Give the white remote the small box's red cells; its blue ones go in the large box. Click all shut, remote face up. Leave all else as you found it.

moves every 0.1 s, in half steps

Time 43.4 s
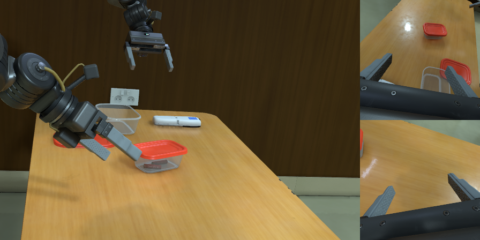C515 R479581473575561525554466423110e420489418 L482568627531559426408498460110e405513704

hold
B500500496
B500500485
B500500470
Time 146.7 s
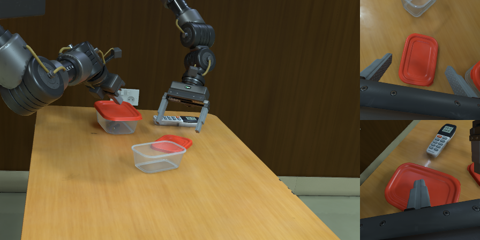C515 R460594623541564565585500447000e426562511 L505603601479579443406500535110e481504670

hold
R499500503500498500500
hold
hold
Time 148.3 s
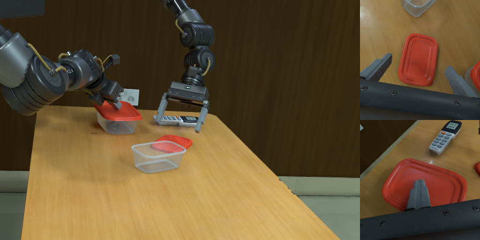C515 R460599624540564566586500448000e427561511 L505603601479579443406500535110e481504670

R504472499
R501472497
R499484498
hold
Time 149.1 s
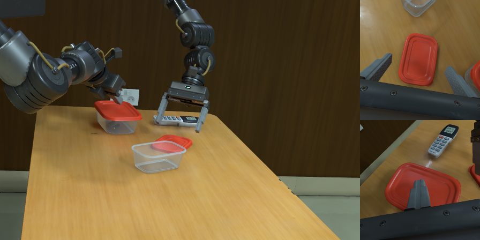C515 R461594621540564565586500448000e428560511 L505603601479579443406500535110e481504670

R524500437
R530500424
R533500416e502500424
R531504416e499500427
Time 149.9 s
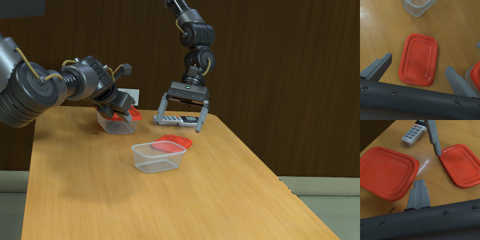C515 R470602599540564566586500448000e428561489 L505603601479579443406500535110e481504670

R495526509
R494510513
R494500513
R494500511
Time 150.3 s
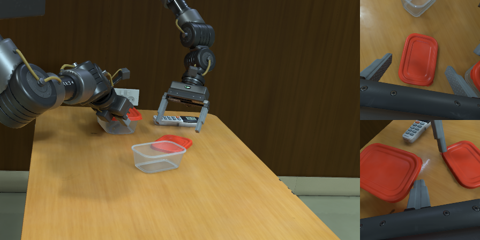C515 R469604602540564566586500448000e427562491 L505603601479579443406500535110e481504670

R497500508
R498500501
R503496490
R507488484
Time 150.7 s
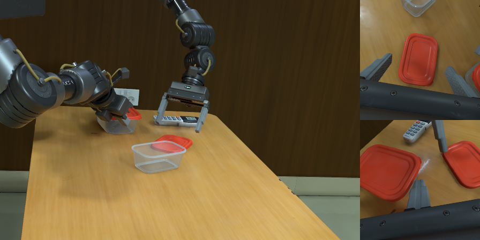C515 R469603601540564565586500448000e427562492 L505603601479579443406500535110e481504670

R507468486
R501454497
R490456523
R481468549
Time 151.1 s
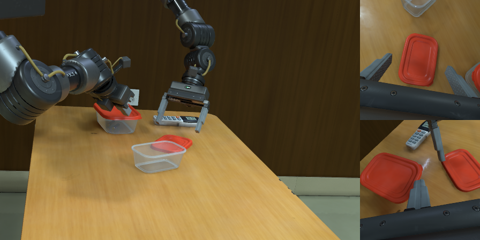C515 R468595603540564566586500448000e429560491 L505603601479579443406500535110e481504670

R473484567
R471494572e492506566
R471500572e488506567
R473500567
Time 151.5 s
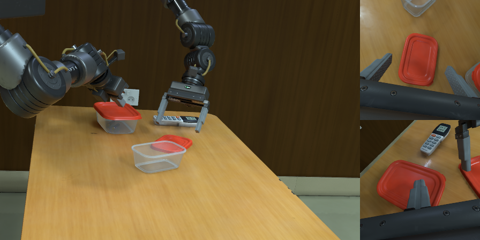C515 R463594618540564565586500448000e429560504 L505603601479579443406500535110e481504670

R478500554
R485498538
R492500518
hold
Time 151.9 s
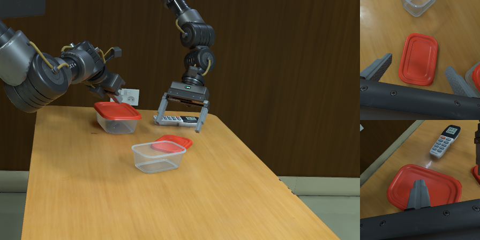C515 R460594625540564565586500448000e428560512 L505603601479579443406500535110e481504670

hold
R499500498
hold
hold
R498516501
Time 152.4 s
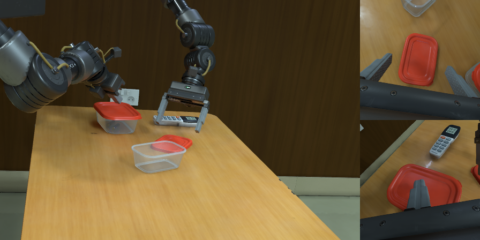C515 R460594624540564566586500448000e428560512 L505603601479579443406500535110e481504670

R499530503
R499536503
R499530503e503498501
R498528501
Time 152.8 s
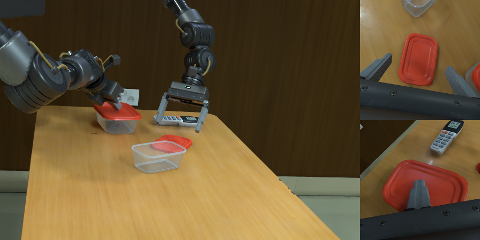C515 R460600625540563566586500448000e427560513 L505603601479579443406500535110e481504670

R500532496
hold
hold
R504520494
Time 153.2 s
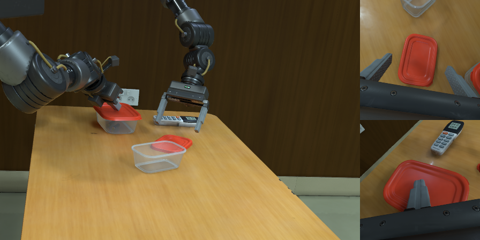C515 R459600625540562567586500448000e428560512 L505603601479579443406500535110e481504670

R504510494
R504492494
R502476495
R501466497
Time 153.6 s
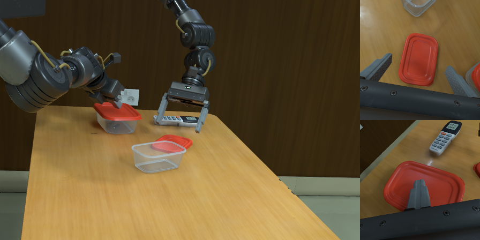C515 R460597624540564566586500448000e429560512 L505603601478579443406500535110e481504670

R499470498
hold
R500494500
hold
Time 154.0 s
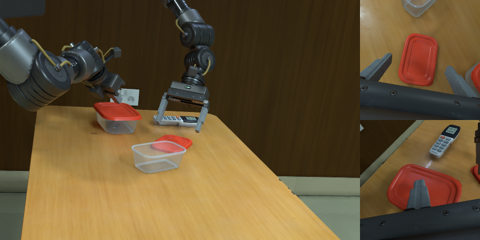C515 R460594624540564566586500448000e429559512 L505603601479579443406500535110e481504670

hold
R495488493500500500510 L495506487
R488478481500500500538 L490516476
R474478457 L487532467500498500500
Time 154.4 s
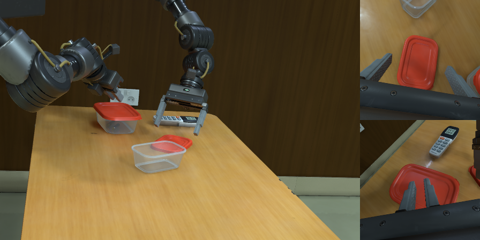C515 R458591622540564565586500448025e429559510 L504605598479579442406500535110e481505669

R461488436500500500540e484522438 L487542467
R453492420500500500535 L489542477
R449492415500500500533 L496532489498500501460
R450492417 L500518500500500500460
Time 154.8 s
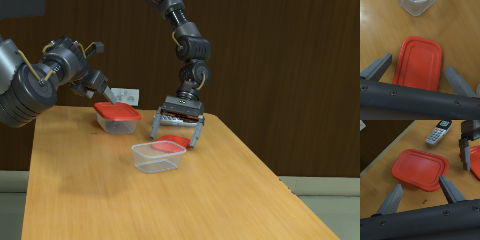C515 R450589607540564565585500448075e426563495 L502612594479579442406500535110e482511665

R453496426 L500506500500500500460
R464498443 L500500500500500500460
R476498462 L500500500500500500490
R488498481 L500500500500500500490
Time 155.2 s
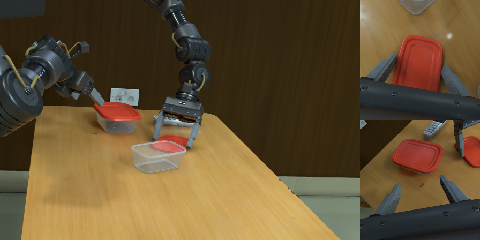C515 R442588594540564565585500448079e423564483 L502613594479579442406500535093e482512664

R495500493 L500500500500500500490
hold
hold
hold
L499484498
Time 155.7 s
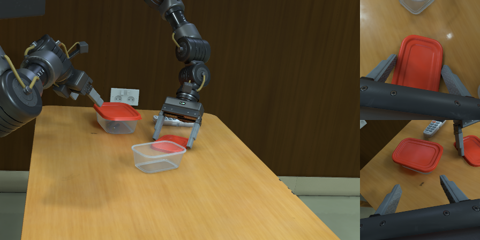C515 R442588594540564565586500448079e422564483 L502613594478579442406500535093e482512664

L500466496
L502442488500504500500
R498500501 L504430477502510499500
L508434450502518499500
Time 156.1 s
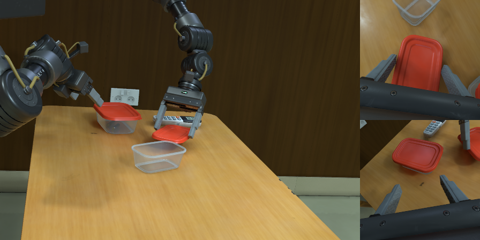C515 R442588594540564565586500448079e422564483 L502605593478579443407500536093e483505665

L511452425502526499500
L513472409502532499500
L515484403502534499500
L514494406503532501500
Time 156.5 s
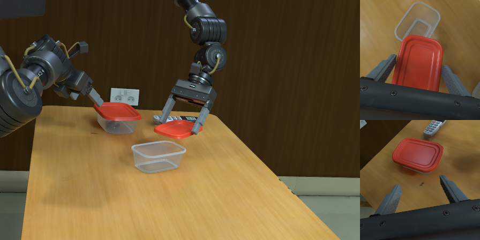C515 R442588594540564565585500448079e422564483 L505596575466580450417500556093e491501646

L514498406500532500500
L512502411498532501500
L512500418498528501500
L509500436498522501500
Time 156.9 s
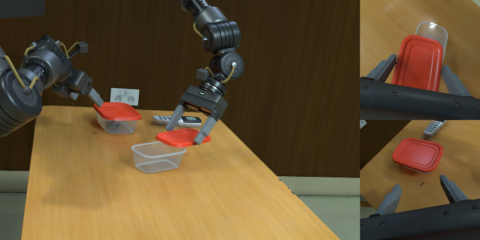C515 R442588594540564565585500448079e422564483 L508596556455579458432499573093e493502619

L507500458498514501500
L503500481
L501500493500502500500
R500500500
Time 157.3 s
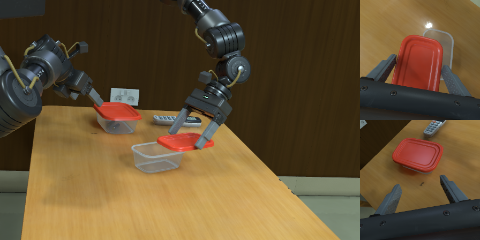C515 R442588594540564565586500448079e422564483 L509596551452579461436500577093e492504609

hold
L497500499
L483500500
L462502502
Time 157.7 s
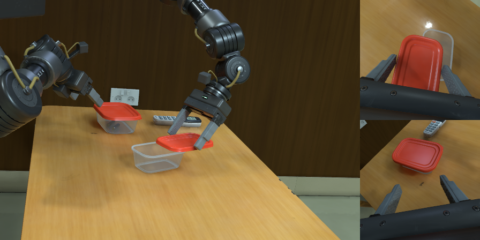C515 R442588594540564565586500448079e422564482 L508596550452579461437500577093e492503610

L439504503
L427508501
L440516500
L464524501
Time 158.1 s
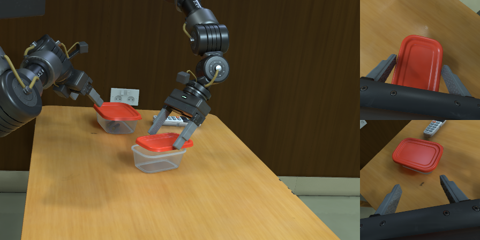C515 R442588594540564565586500448079e422564482 L495598551452579461437500577093e493503619

L485524500
L496522500
hold
hold
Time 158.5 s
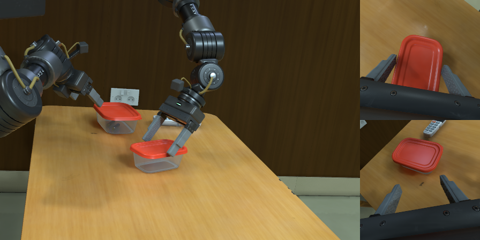C515 R442589594540564565586500448079e422564482 L493602551452579461437500577093e492506618

hold
L500508500
L500516500
L500522500
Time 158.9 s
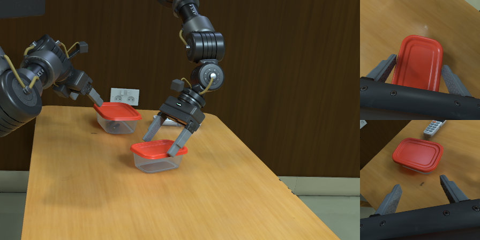C515 R442588594540564565586500448079e422564483 L493602551452579461437500577093e492506618

L498530501
L500528500
hold
L500520500
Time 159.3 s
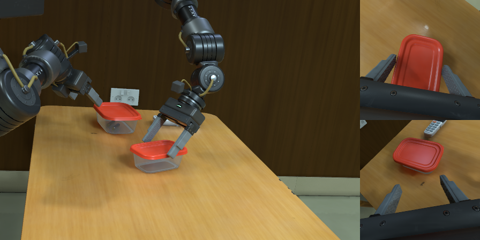C515 R441588594540564565586499448079e422564482 L493603551451578461437500577094e492508617

L500506500
L500498500
L500492500501500497516
L498490501
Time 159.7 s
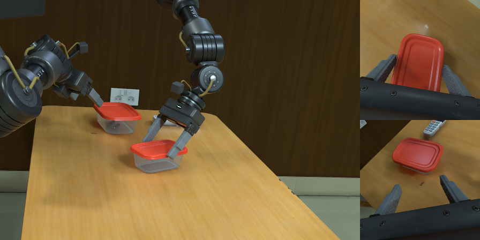C515 R442589594540564565586500448079e422564483 L493603551452579461437500577096e492507618

L498490501
hold
hold
hold
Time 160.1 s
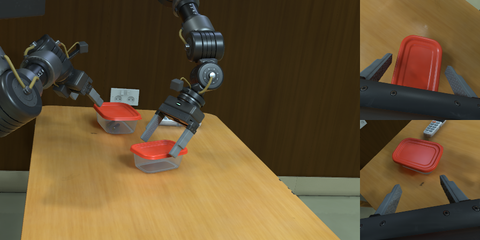C515 R442588594540564565586500448079e422564483 L493602551452579461437500577109e492506618

L500484500
L499466503500496500500
L496450512499484498500
L491444525500470496500
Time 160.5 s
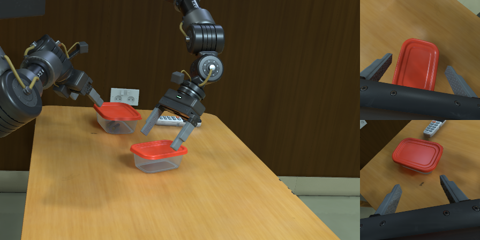C515 R442588594540564566586500448079e422564483 L493596552455579459433500574109e493502624

L487450537500454494500
L484462545496444495500
L481468549493440499500
L481466549488440503500
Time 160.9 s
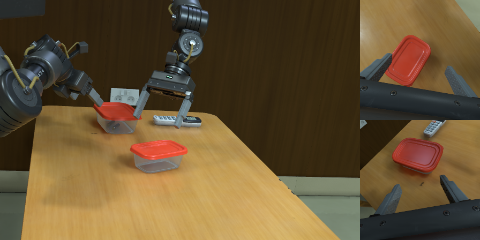C515 R442588594540564565586500448079e422564482 L490587560476579444411504545109e489500651

L482468548484442504500
L482468548481442506500
L482468548479446506500e436516605
L485472543479452506500
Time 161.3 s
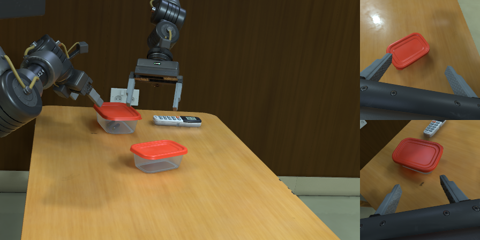C515 R442588594540564565586500448079e422564482 L486581570499571430400504505109e478504675

R500500500 L489478532483464507500
L491486521487478505500
L497492510493490503500
hold
